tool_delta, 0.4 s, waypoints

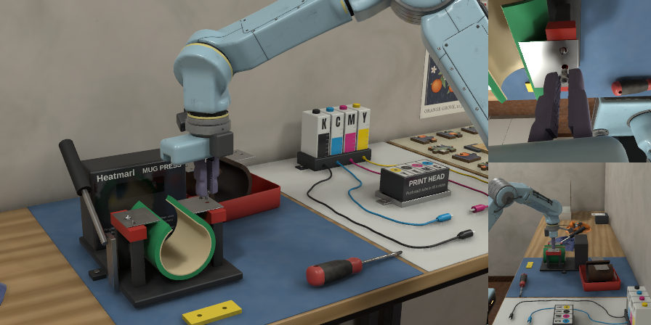R -54 358 986, 0 100 1, 76 -1 65, 10. Camera 497, 0 31 95, 100 0 0

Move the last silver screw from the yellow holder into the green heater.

R500499503500500500491
